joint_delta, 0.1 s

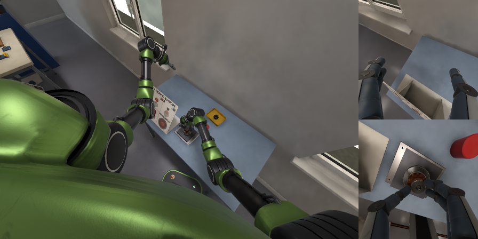R joints -35 21 67 32 -75 110, 489 121 960, 1 -10 -99, 19 -98 10, 27, tips 0 -23 144, 12 20 147, -12 22 147. L joints 21 42 77 38 -97 67, 770 417 1255, 57 21 -80, 5 -97 -22, 126, tips 0 75 145, 12 -74 147, -12 -74 147. Torso joints 836. Camera 97 28 1823, 45 18 -88, 38 -93 0

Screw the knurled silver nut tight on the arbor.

R518464586499478480527t500482501i500520500m500517500 L499500499499501500500
